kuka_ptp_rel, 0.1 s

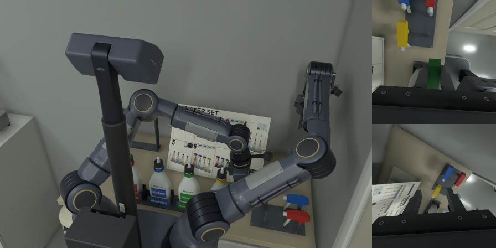R joints -119 -37 -97 60 -60 110 54, 454 -476 1198, 1 0 -100, -84 -55 0, 52. L joints -44 66 42 73 -46 68 4, 275 -297 1040, 1 -18 -98, -100 -2 0, 23. Torso joints 572. Base. Camera -577 -304 1891, 80 20 -57, 24 -97 -1

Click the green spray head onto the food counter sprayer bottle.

L: PTP_REL {A1 2.16, A2 -3.81, A3 0.83, A4 4.08, A5 1.28, A6 0.00, A7 0.42}
L: GRIP(0.4)
